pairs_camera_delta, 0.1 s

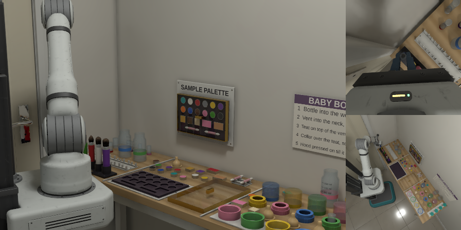R -430 63 2041, -4 82 57, 99 -2 11, 15. Base. Camera 613, 0 -98 -21

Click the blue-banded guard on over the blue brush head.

position x=+0 y=-2 z=+0 rotation rx=-1.0 ry=+0.0 rz=-0.1 grip=-6
